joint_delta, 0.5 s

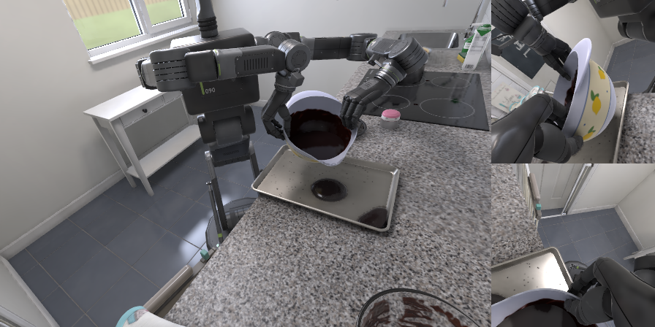R joints 104 -15 -94 80 -74 103 15, 341 147 148, 12 32 -94, -17 -93 -33, 0, tips 14 41 124, 19 53 125, 4 54 125, -13 51 121, -28 51 109. L joints 42 81 -34 100 130 -82 -75, 359 349 148, 6 -20 -98, -1 98 -20, 0, tips 17 -39 123, 23 -52 124, 5 -53 125, -11 -56 120, -27 -61 108. Torso joints 343. Camera 951 -54 543, -79 9 -61, 21 97 -13

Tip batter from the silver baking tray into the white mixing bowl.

R511545487526468492474500t503527487i501482491m500493496r501496498l500500500 L539449490501458528534500t505470485i497514493m500510494r500505498
